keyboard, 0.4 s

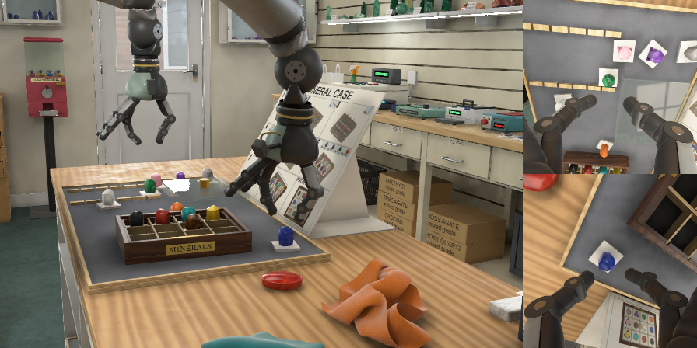R 44 267 959, -6 100 5, -83 -8 56, 35, tips 0 -28 145, 23 103 129, 0 26 147, -23 103 129. L -253 203 1326, 0 100 0, 92 0 38, 31, tips 0 25 145, 23 -103 129, 0 -23 147, -23 -103 129. Base. Camera 345, 0 21 98, 100 -1 0

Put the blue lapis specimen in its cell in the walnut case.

R> d1 f28 s1 x1
